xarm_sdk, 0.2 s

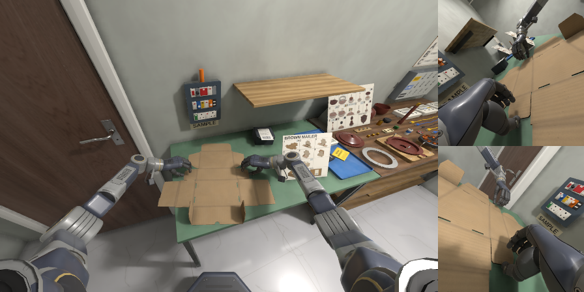R 603 -154 24, 13 40 -91, 29 86 43, 29, tips 15 25 124, 21 70 125, 4 69 125, -12 70 122, -28 72 109. L 596 179 23, 16 -40 -90, -34 84 -43, 29, tips 15 -25 124, 21 -69 125, 4 -70 125, -12 -70 122, -28 -72 109. Base. Head 0 43. Camera 116 0 667, 73 0 -68, 0 -100 0
right.set_servo_cartesian([603.2, -153.5, 23.7, 154.8, -0.1, 161.3])
right.set_gripper_position(257)
right.move_thumb(14.7, 25.5, 124.1)
right.move_index(21.0, 69.6, 125.5)
right.move_middle(4.1, 69.4, 125.1)
right.move_ring(-12.4, 70.1, 121.7)
right.move_little(-27.6, 72.0, 108.9)
left.set_servo_cartesian([595.6, 179.4, 23.5, -154.8, 0.1, -158.2])
left.set_gripper_position(257)
left.move_thumb(14.9, -25.5, 123.9)
left.move_index(20.9, -69.3, 125.4)
left.move_middle(4.1, -69.7, 125.2)
left.move_ring(-12.4, -69.9, 121.6)
left.move_little(-27.5, -72.0, 108.8)
base.move(0.0, 0.0, 0.0)
head.move(-0.1, 42.9)

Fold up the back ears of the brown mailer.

right.set_servo_cartesian([602.2, -143.5, 23.0, 154.9, -0.2, 161.3])
right.set_gripper_position(273)
right.move_thumb(14.4, 23.3, 124.2)
right.move_index(20.9, 69.9, 125.6)
right.move_middle(4.1, 69.1, 124.9)
right.move_little(-27.5, 71.8, 108.9)
left.set_servo_cartesian([595.5, 168.6, 21.8, -154.8, 0.0, -158.7])
left.set_gripper_position(279)
left.move_thumb(14.9, -22.5, 124.9)
left.move_index(20.9, -69.2, 124.6)
left.move_ring(-12.4, -70.3, 121.7)
left.move_little(-27.5, -71.9, 108.8)
base.move(-0.1, -0.1, 0.0)
